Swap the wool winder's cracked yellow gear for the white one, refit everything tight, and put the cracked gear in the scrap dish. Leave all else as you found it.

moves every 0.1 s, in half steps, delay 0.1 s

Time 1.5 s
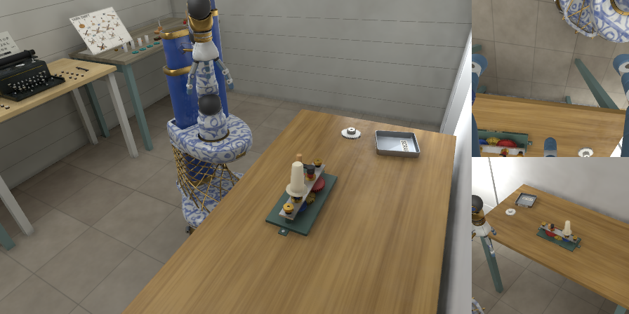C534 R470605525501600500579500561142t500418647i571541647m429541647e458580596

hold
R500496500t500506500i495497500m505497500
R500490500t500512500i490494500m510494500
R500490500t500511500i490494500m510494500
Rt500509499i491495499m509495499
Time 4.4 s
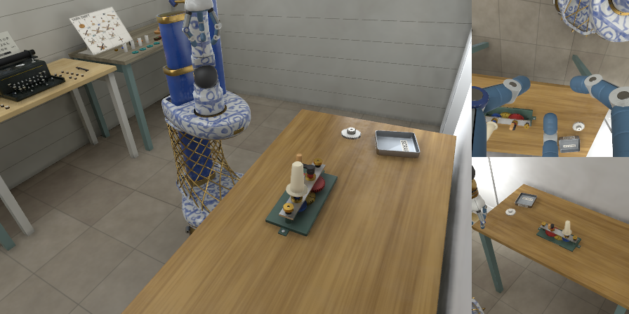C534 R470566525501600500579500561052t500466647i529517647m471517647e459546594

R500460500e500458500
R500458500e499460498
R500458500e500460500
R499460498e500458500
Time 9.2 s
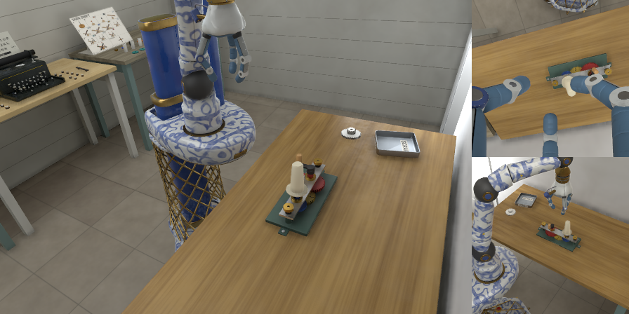C534 R494565433500600501597500523052t500466647i529517647m471517647e466522507

R562580478497538499500
R562582478499538498500
R562582478499538498500
R562582478500536500500
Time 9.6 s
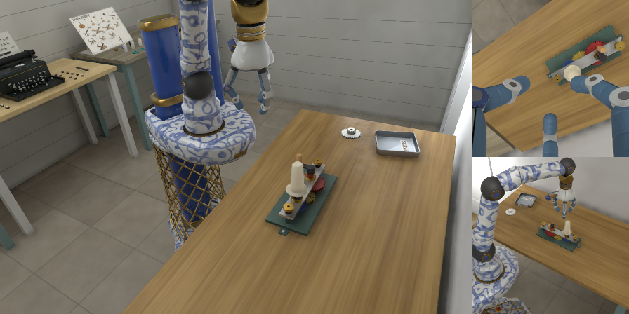C534 R508583429500600500600500494052t500466647i529517647m471517647e470524502

R562582478498536501500
R562584478497536499500
R558582479499536498500
R557580480499534498500
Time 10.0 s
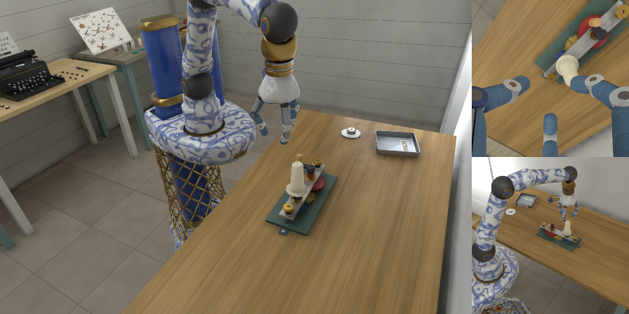C534 R521601425500600500595500467052t500466647i529517647m471517647e478528494

R551572482497528499500
R536554487497520499500
R520534491499514498500
R507514496
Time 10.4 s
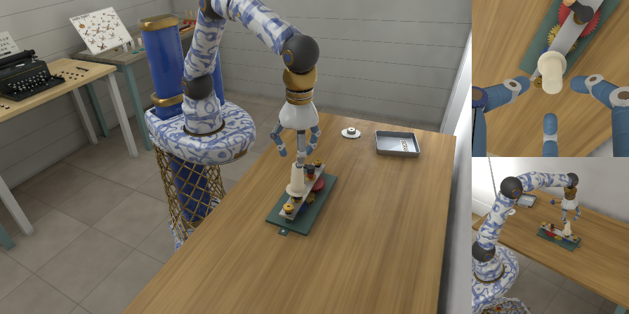C534 R531616421500600500586500449052t500466647i529517647m471517647e487534486

hold
hold
hold
R500500500
R500506500
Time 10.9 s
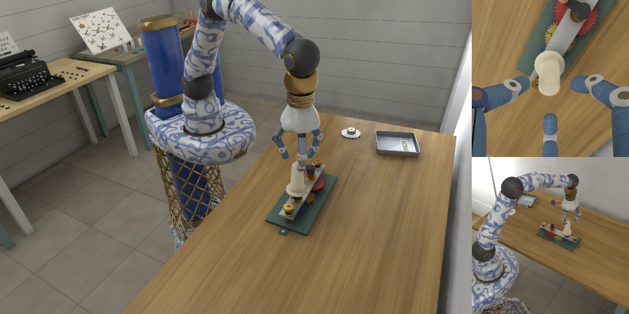C534 R531616421500600500586500449052t500466647i529517647m471517647e487534486

R499514503
R497526503
R497538505
R499548503
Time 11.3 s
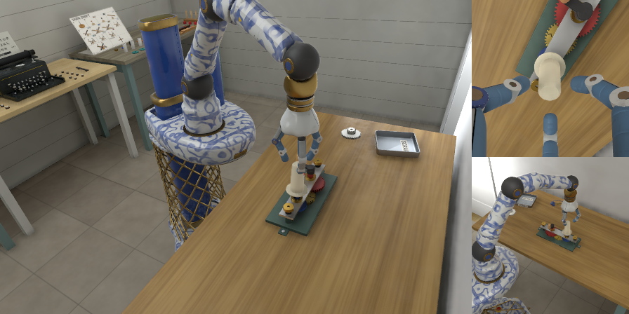C534 R531619421500600500586500449052t500466647i529517647m471517647e487535486

R501554502
R500552500
R498546501
R498534501t500506500i495497500m505497500
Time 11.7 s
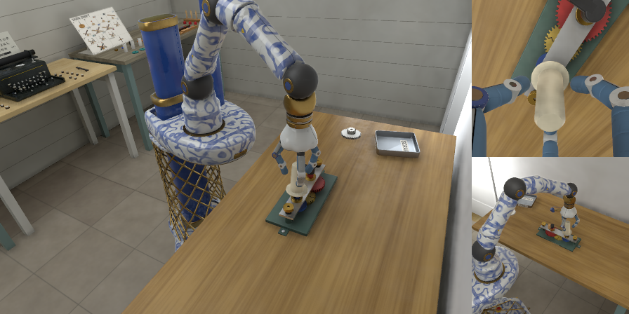C534 R531632422500600500586500449052t500466647i529517647m471517647e489537483

R500520500t500511500i491494500m509494500
R500510500t500511500i490494500m510494500
Rt500508497i490494496m510494496
Rt500518492i478487488m523487488
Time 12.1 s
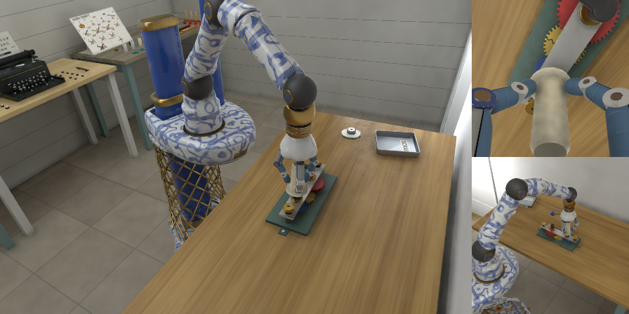C534 R531636422500600500586500449034t500475647i522512647m478513647e490538482

Rt500527485i467481477m533481477
Rt500527485m533481477
Rt500520490i474487485m526485484
R500496500
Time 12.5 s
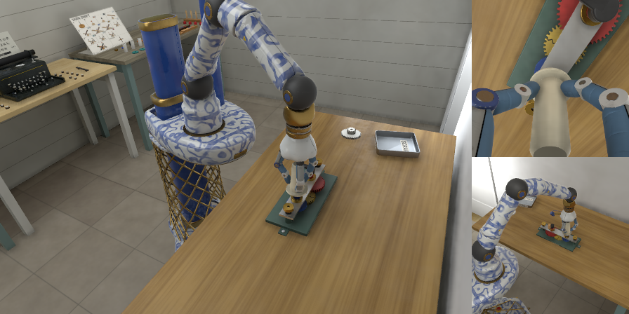C534 R531636422500600500586500449029t500478645i520510645m480511646e490538482

hold
R500494500
R500490500t500522489i471485482m529483481
R500486500t500525486i468484478m532481477
R498486501t500524487i469484479m531482478
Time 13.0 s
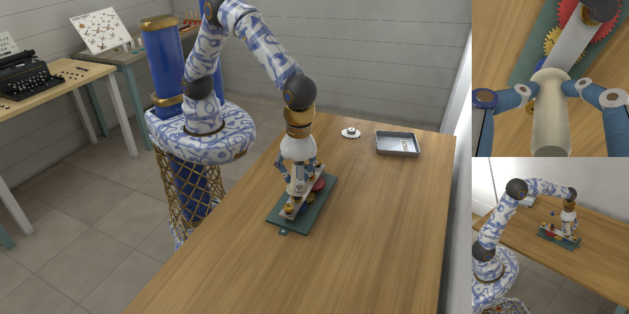C534 R531635422500600500586500449029t500478645i520510645m480511646e490538482

R500490500t500519491i474488485m526485484
R500488500
R500488500
R500488500
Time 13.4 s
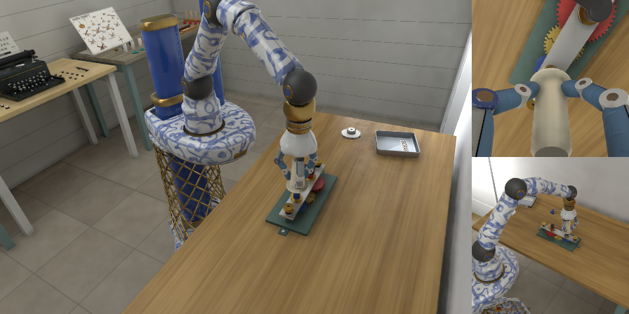C534 R531632422500600500586500449029t500478645i520511645m480511646e489537483

hold
hold
hold
R490492495t500515493i479491489m521488488
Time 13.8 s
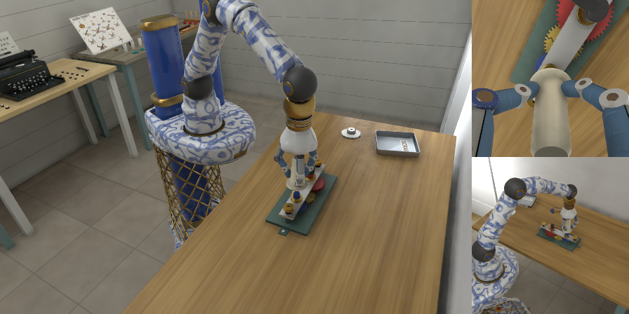C534 R531631422501600500586500449029t500478645i520511645m480511646e489537483

R475486489t500512495i483493492m517490491
R448490476t500509496i486495494m514492493
R424502465t500508497i488496495m513493494
R410516455t500507498i490496496m511494496
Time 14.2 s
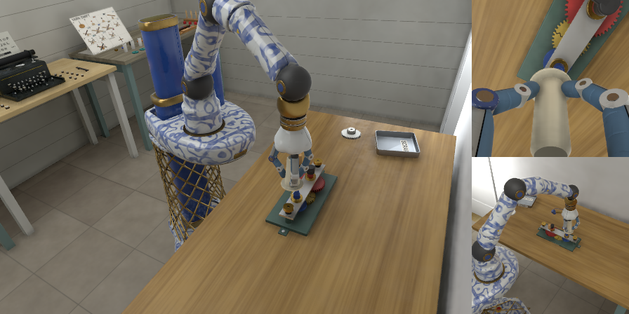C534 R526629419501600500586500449030t500478646i520511646m479511646e486536483

R406524454t500506498i491497497m510495496
R406530454t500506498i492497497
R406532454t500505498i493497497
R406534456m509496496
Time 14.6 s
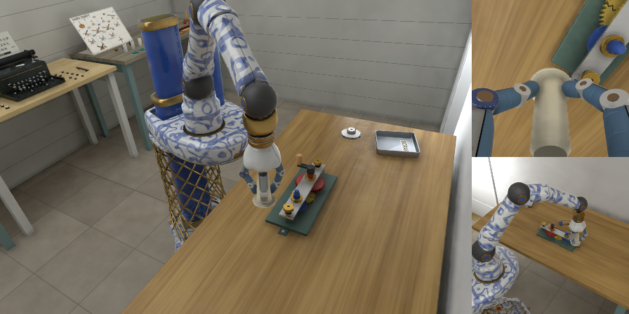C534 R506634409501600500586499449031t500477646i520512646m478512646e480537478

R406536456498500501500
R408538456
R411540457
R421540462t500504498m508496497
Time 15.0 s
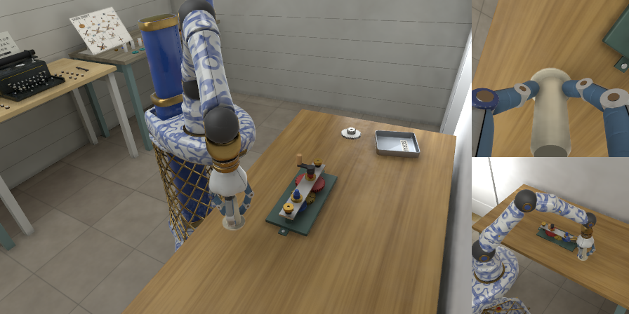C534 R483643398501600500586499449031t500477646i520512646m479512646e471543467

R433538469t500505498m509495496
R463532482t500506498i491496497m510495496
R487522493t500503499i495498498m507497498
R500512500t500501499i498499499m502499499
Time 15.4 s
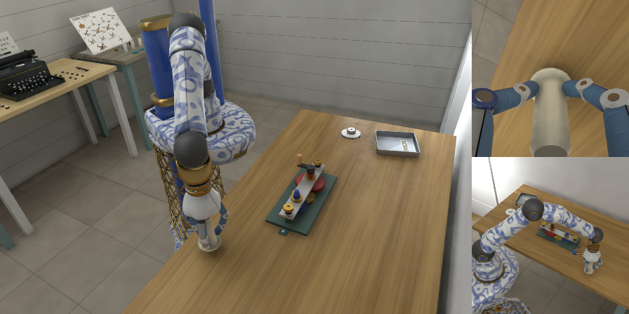C534 R472650392501600500586499449031t500477646i520512646m479512646e467548463

R501508502t500499500i501500500m499500500
R501506502t500499500i501501500m499501500
R502502499t500498500i501501500m499501500
Rt500497500i502501500m498501500
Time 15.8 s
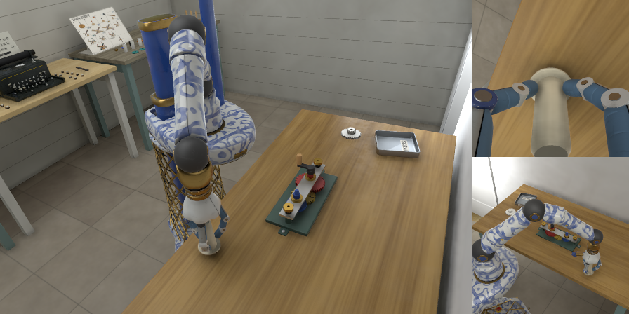C534 R472653392500600499586499449034t500476646i522512646m477513646e467548462

Rt500494500i505503500m495503500
Rt500493500i506504500m495503500
Rt500494500i505503500m496503500
Ri503502500
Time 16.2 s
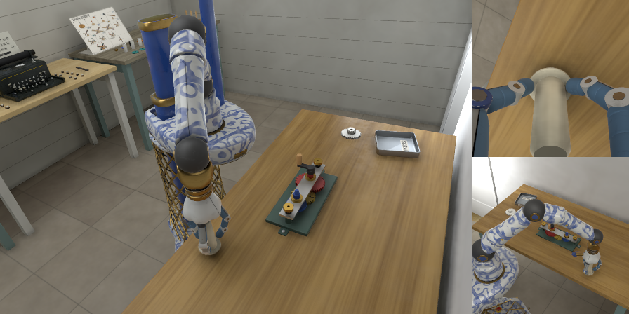C534 R472653392500600499586499449045t500470646i526515646m473515646e467548462

R500498500
R500488500i501501500
R500478500
R499466503m499500500
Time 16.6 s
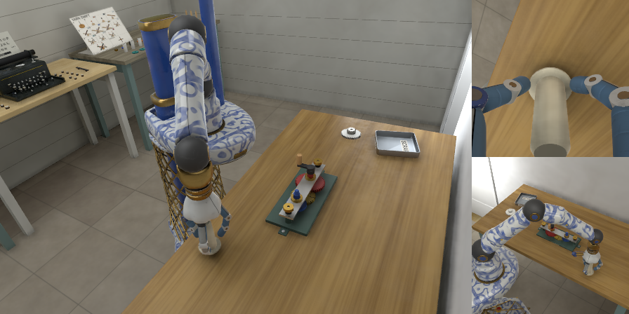C534 R472652392500600499586499449051t500466646i529517646m471517646e467548462

R499456503
R500452500
R500452500
R500452500
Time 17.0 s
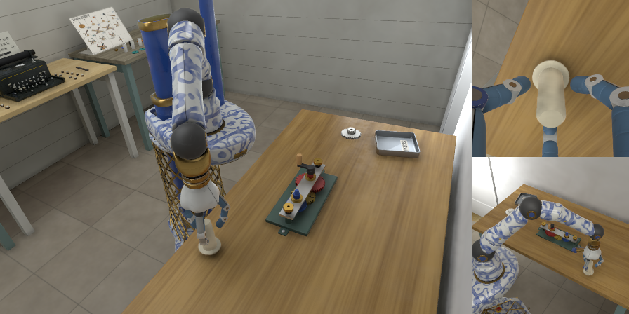C534 R472643392500600499586499449051t500466646i529517646m471517646e467545465

R503450501
R521450514500510500500
R548452531500520500500t500501500i499499500m502499500
R570458547500528500500t500504500i497498500m504498500
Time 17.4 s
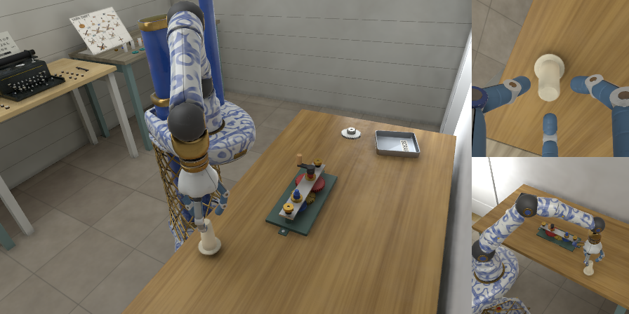C534 R474633393501600499584499446052t500466646i529517646m470517646e467541469

R581468558500534500500
R587474563502536499500t500504500i497498500m504498500
R589478562502536499500t500504500i497498500m504498500
R591484561502538499500i497498500
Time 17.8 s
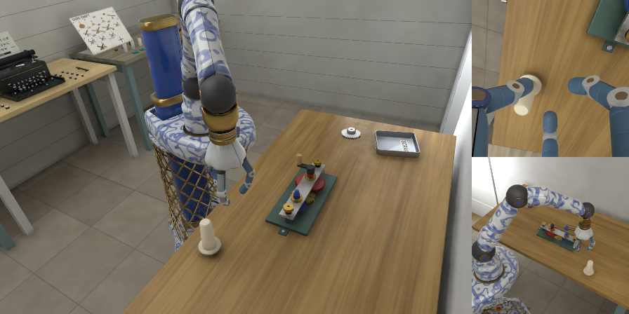C534 R490625405500600499569499428044t500471646i526515646m474515646e474534480

R591488561502538499500t500501500
R591492563500538500500t500504499i493496498m507496498
R591496563500538500500t500499500i500500501m501500500
R591498563502538499500t500503500i497498499m504498499
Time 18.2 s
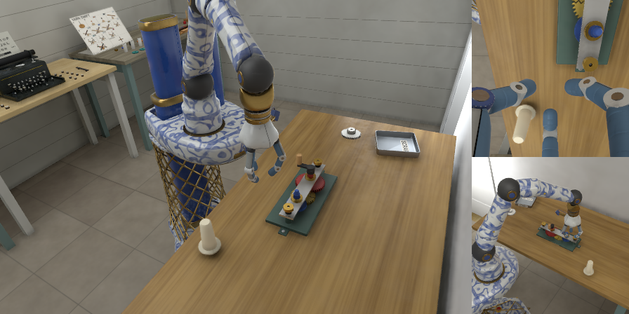C534 R510622419500600499547499411035t500474646i522513646m478512646e480530489

R591504563502538499500t500499501i502501501m497502501
R591512561500536500500
R589520562499536498500
R580536554499534498500
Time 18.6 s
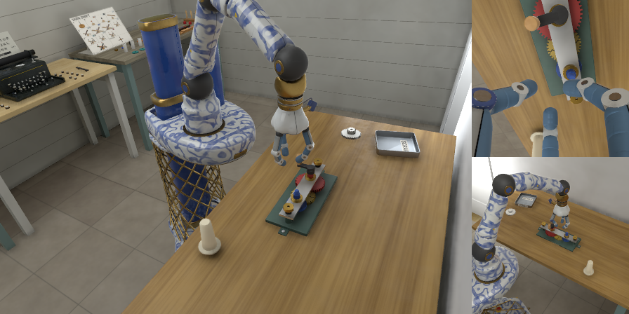C534 R532624435499600499517499401035t500474646i522513646m478513646e488530496

R568548548502528499500
R544546532502518499500
R522536516499510498500
R506522505
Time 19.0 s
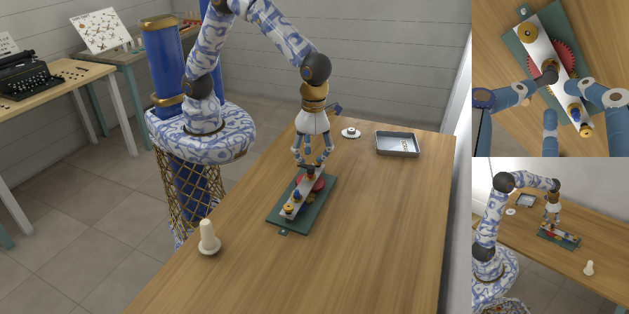C534 R544632443499600500500500400036t500474646i522513646m477513646e494533496

hold
hold
R500498500
hold
R501508502500498500500
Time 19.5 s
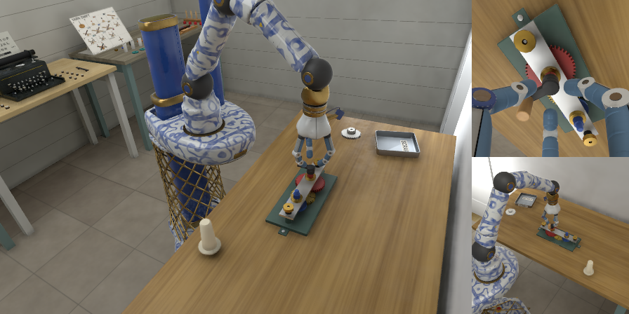C534 R544635444500600500498500400036t500474646i522513646m477513646e495534496

R501516502500496500500
R501522502500496500500
R500524500t500502500i498499500m501499500
R500520500t500505500i496498500m504498500
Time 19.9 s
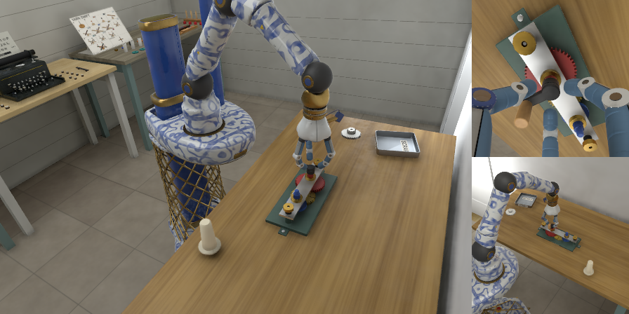C534 R545638444500600500500500400036t500474646i522513646m477513646e496534495

R500512500
Rt500505500i496498500m504498500
Rt500505500i496498500m504498500
R500500500t500505500i496497500m504498500
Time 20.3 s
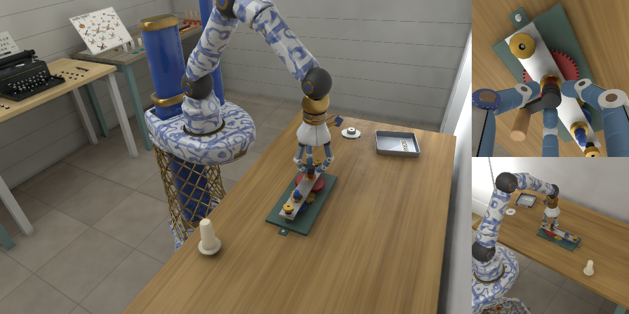C534 R545641444500600500500500400027t500479646i519511646m481511646e497535494

Rt500505500i496497500m504497500
Rt500501500i499499500m501499500
Rt500508496i489493494m512493494
Rt500518490i477487485m523487485
Rt500524485i470483477m530482477
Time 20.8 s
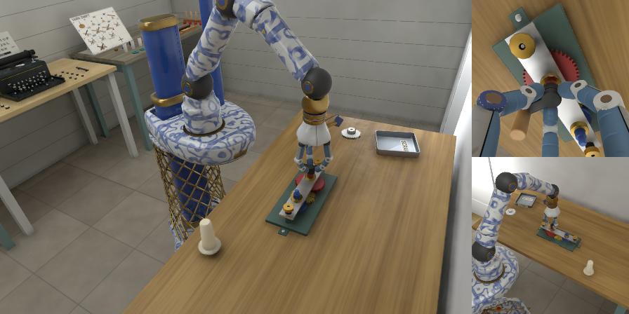C534 R545641444500600500500500400018t500484646i515508646m484509646e497535494

Rm529483478
R500498500
R500496500t500522487i471484479
R500494500
R500492500
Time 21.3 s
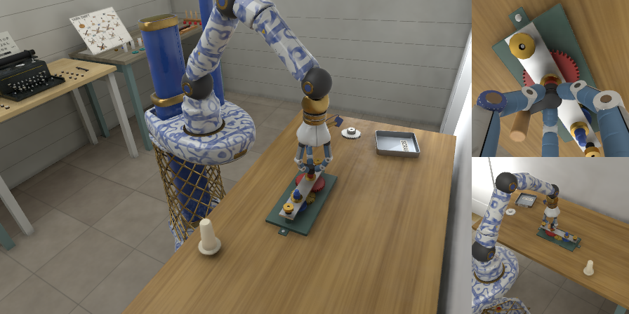C534 R545641444500600500500500400017t500485645i515508646m484509646e497535494

R500488500
R500484500
R500488500
R500490500
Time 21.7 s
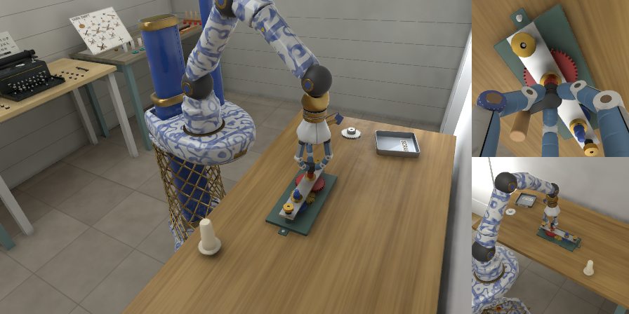C534 R545639444500600500500500400017t500485645i515508646m485509646e496535495

R500488500
R500488500
hold
R498498501
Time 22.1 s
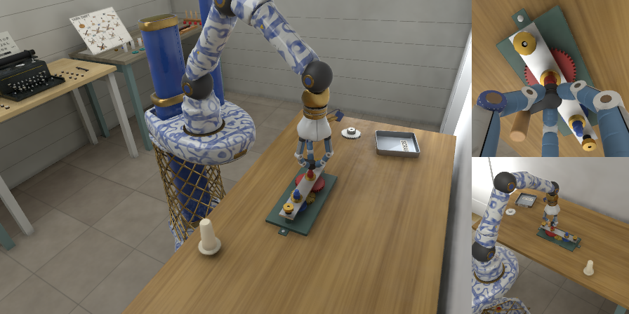C534 R545637444500600500500500400017t500485645i515508646m485509646e496534495

hold
hold
R501494510499500498500
R502490527496500495500t500518490i475486483m526486483
R502496554493500490500t500516491i477488485m523488485
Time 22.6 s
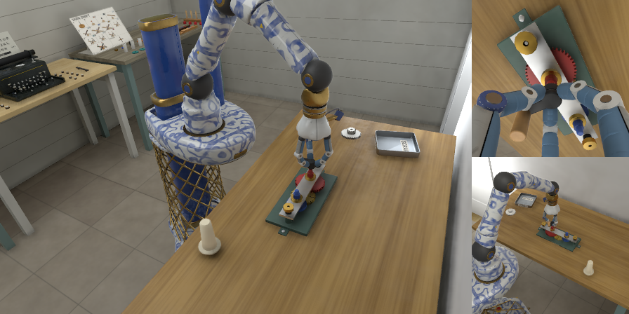C534 R545636445501600499500499400017t500485645i515508646m485509646e495533496

R506510578491500484500t500514492i479489487m521489487
R506522592490502480500t500513493i481490488m520490488
R506530599487502479500i482491489m519491489
R504536599487500479500t500512494i482492490m518491490
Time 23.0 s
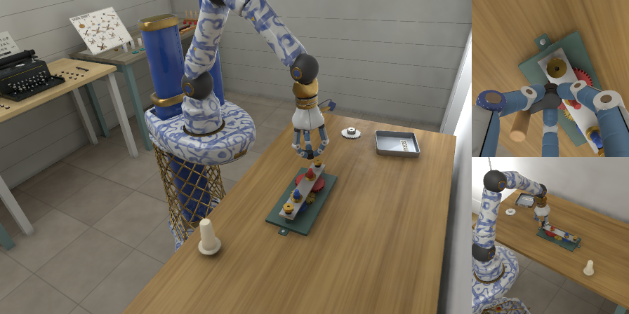C534 R546638460511599493499493400018t500485646i515508646m485509646e488527506

R506540599488500481500i483492490
R506542597488500481500t500511495i483492491m517491491
R507544594490502480500m517492491
R506544584490502482500
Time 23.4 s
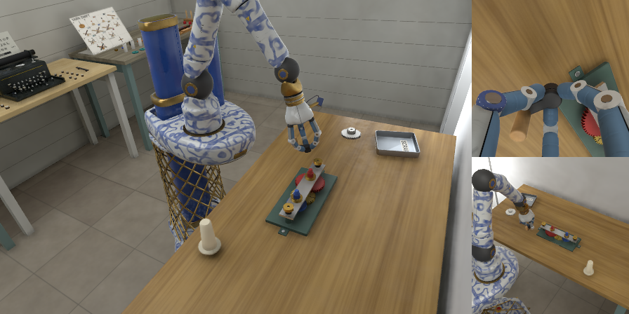C534 R547647481526595483497483402018t500485646i515509646m485509646e485524516

R505542570491500486500
R507530542495498491500i484493491m516492491
R506520513t500508496i488494494m513494494
R504512499t500503499i496498498m504498498
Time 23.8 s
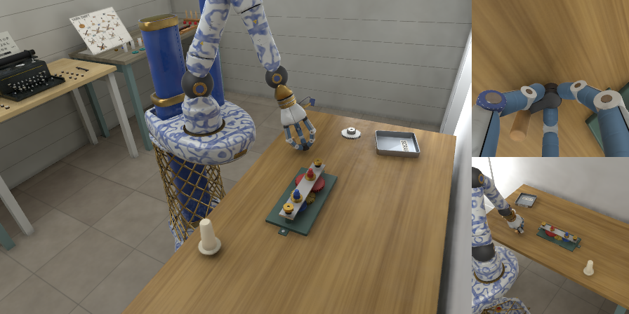C534 R549655495536591477494478403018t500484646i515509646m484509646e494527529

R503508497t500499500i501500500m499500500
Rt500499500i501501500m499500500
Rt500498500i501501500m499501500
Rt500498500i501501500m499501500
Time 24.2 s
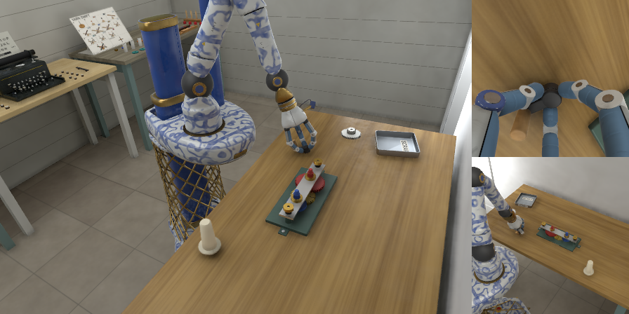C534 R549657495536591477494478403022t500483646i517510646m483510647e495528529

R500500500t500494500i504503500m496503500
Rt500493500i505503500m495503500
Rm497502500
R501498502m498501500
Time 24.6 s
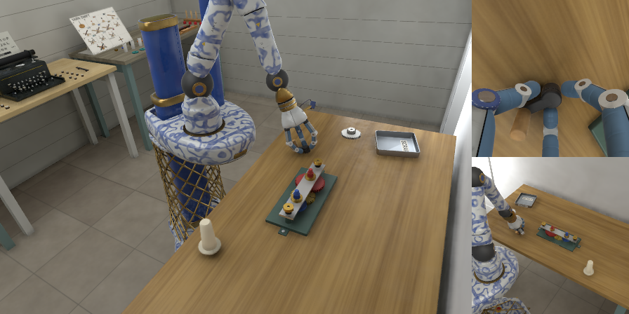C534 R549657495536591477495478403031t500477646i520512646m479512647e495528528

R495486504
R489472504t500497500i502501500m498501500
R490462482502494506500i503501500m498501500
R495458451502486514500m498501500
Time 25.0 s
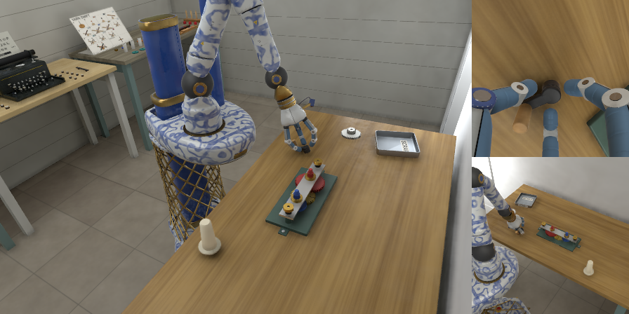C534 R548654495536591478495478403036t500474646i522513646m477513647e491526529

R496458422502480520500e462490428
R494460409505476522500e479498440
R495464405507474523500e495506445
R496468401508472525500
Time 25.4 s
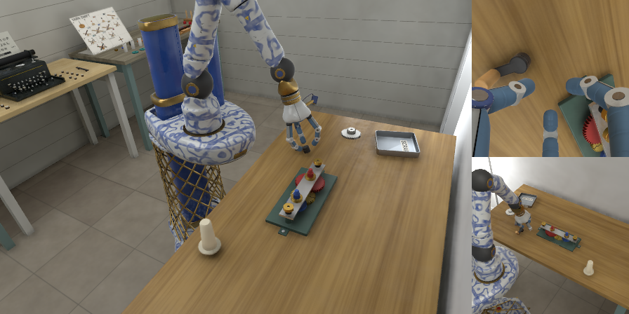C534 R547645481526595483511480403041t500472646i525514646m476514647e484524515

R495470397508472525500
R493474397509472522500
R492480402509472520500
R494486408509474520500
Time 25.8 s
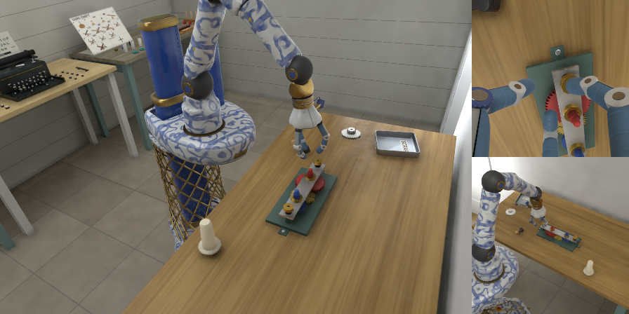C534 R546639460512599494533490406041t500472646i525514646m475514647e487528504

R495496430507480515500
R497506457505488509500
R498506480501494504500
hold
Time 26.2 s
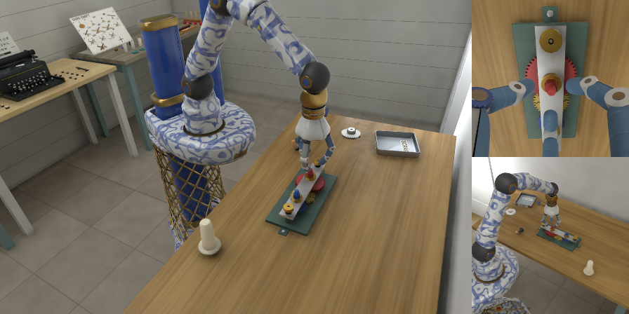C534 R545638445501600501548500412041t500472646i525514646m475514647e493534493

hold
R500514500
R500530500
R498540501
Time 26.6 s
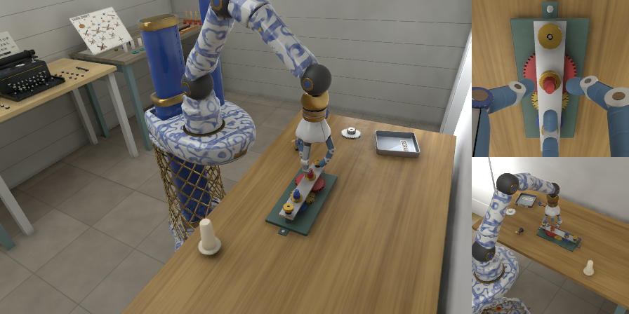C534 R545639444501600500549500413041t500472646i525514646m475514647e494535492

R498540501t500502500i498499500m502498500
R500528500t500501500m502498499
R500514500t500504499i494497498m506496498
R498506501t500503500i497499500m502499500
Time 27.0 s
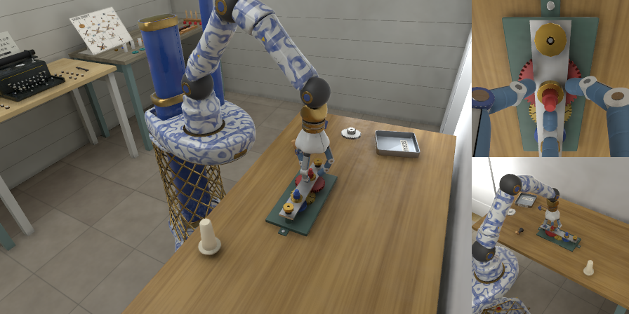C534 R545647444501600500549500413037t500473646i523513646m477513646e497537490

Ri497499499m503499499
R500500500t500500501i500500501m500501501
Rt500501500i498499500m502499500
Rt500503499i496497499m504497499
Rt500503500i498499500m502499500
Rt500502499i498499499m502499499
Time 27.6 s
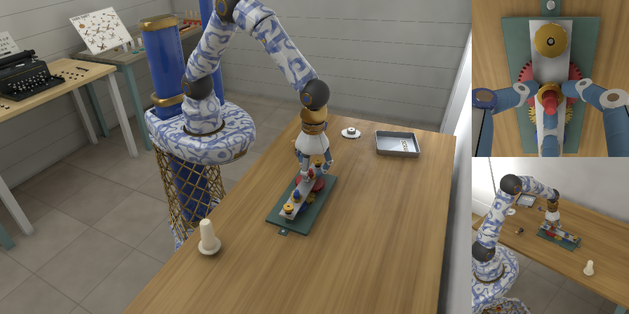C534 R544648444501600500549500413028t500478646i519511646m481511646e497537490

Rt500503499i496498498m504498498
R500494500t500503499i495497498m505497498
R500488500
R500476500t500503499
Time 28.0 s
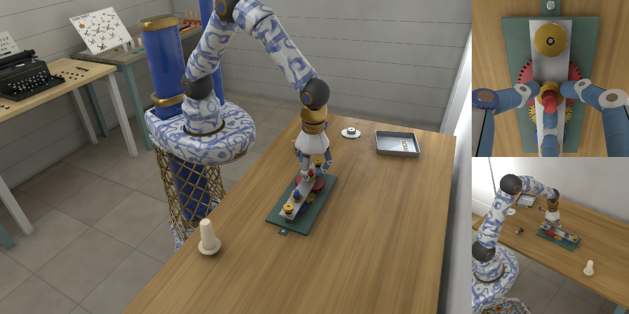C534 R544647444501600500549500413027t500478646i518511645m481511646e496537490

R500466500i496498499
R500462500
R500468500
R500480500
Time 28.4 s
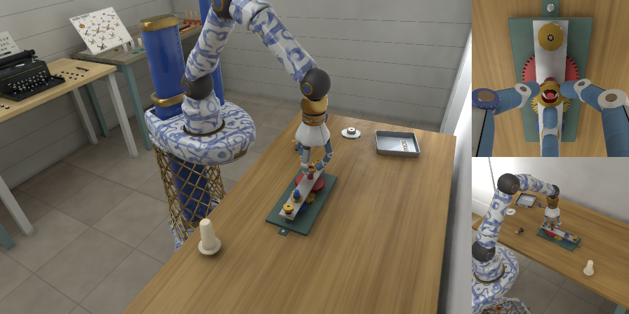C534 R544640444501600500549500413027t500478646i518511646m481511646e494535492

hold
hold
hold
R497492503
R491484511
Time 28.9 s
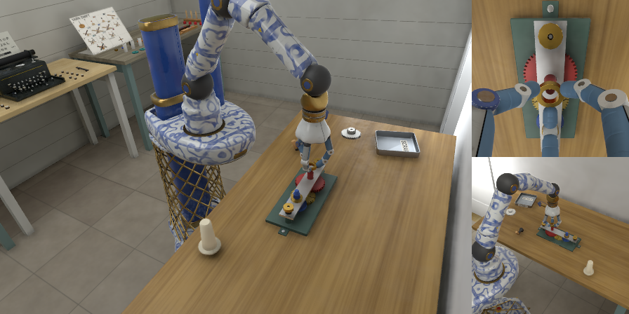C534 R544639444501600500549500413027t500478646i518511646m481511646e494534492

R474494529
R460514546
R450532556
R449546558
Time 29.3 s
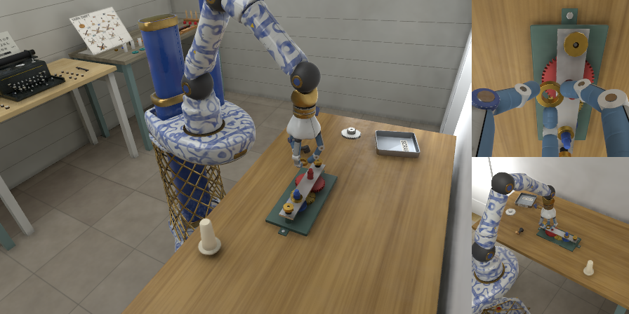C534 R538640451501600500549499413027t500478646i518511646m481511646e490531496

R449554558
R451556557
R457552549
R466546538
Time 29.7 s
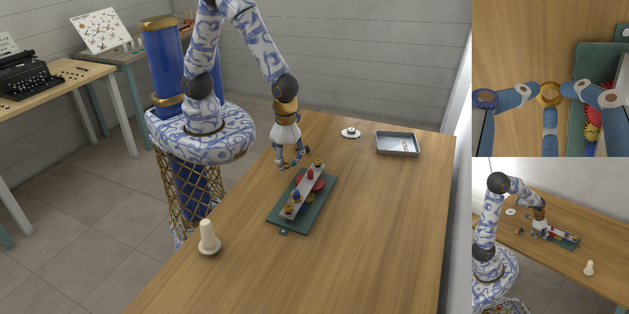C534 R526653465501600500549499413027t500478646i518511646m481511646e486528500

R481536521
R494524508t500502499i497498498m503499499
R499514503t500501500i499499500m501500500
R500510500t500499500i501500500m499500500
